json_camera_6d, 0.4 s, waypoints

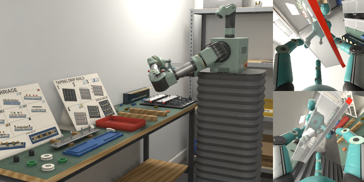R 214 -149 2570, -33 -4 -94, -6 100 -2, 105, tips 0 -61 147, 52 30 147, -53 30 147. L 186 -181 2548, 30 2 95, -5 100 -1, 89, tips 0 56 147, 44 -27 147, -43 -27 147. Base. Camera 505, 0 -99 -16
{"right": {"position": [0.214, -0.149, 2.570], "rotation": [-0.941, -0.047, 0.335, -0.058, 0.998, -0.021], "gripper": 0.105, "thumb": [0.000, -0.061, 0.147], "index": [0.052, 0.030, 0.147], "middle": [-0.053, 0.030, 0.147]}, "left": {"position": [0.186, -0.181, 2.548], "rotation": [0.952, 0.046, -0.304, -0.050, 0.999, -0.007], "gripper": 0.089, "thumb": [0.000, 0.056, 0.147], "index": [0.044, -0.027, 0.147], "middle": [-0.043, -0.027, 0.147]}, "base": [0.000, 0.000, 0.000]}

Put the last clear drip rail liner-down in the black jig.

{"right": {"position": [0.212, -0.149, 2.562], "rotation": [-0.939, -0.046, 0.340, -0.058, 0.998, -0.026], "gripper": 0.106, "thumb": [0.000, -0.061, 0.147], "index": [0.052, 0.030, 0.147], "middle": [-0.053, 0.030, 0.147]}, "left": {"position": [0.186, -0.180, 2.548], "rotation": [0.952, 0.045, -0.304, -0.050, 0.999, -0.007], "gripper": 0.075, "thumb": [0.000, 0.051, 0.147], "index": [0.043, -0.025, 0.147], "middle": [-0.041, -0.024, 0.147]}, "base": [0.000, 0.000, 0.000]}
